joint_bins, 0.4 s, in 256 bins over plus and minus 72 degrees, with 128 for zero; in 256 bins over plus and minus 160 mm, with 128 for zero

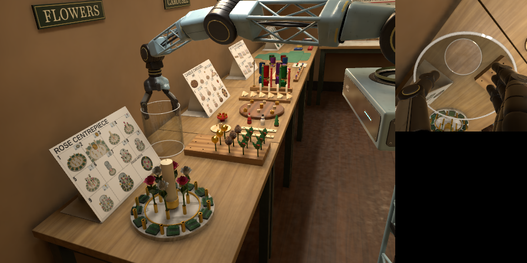R joints 21 82 -29 34 32 68 112, 883 -457 195, 2 0 -100, -87 -50 -1, 122, tips 0 -63 180, 30 77 180, 0 83 178, -30 77 180. Torso joints 732. Camera 377 817 692, 23 -88 -41, -97 -22 -7

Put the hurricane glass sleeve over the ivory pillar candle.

127 122 128 133 127 130 127 255 128 127 128 128 128 128 128 128 128 128 128 128 128
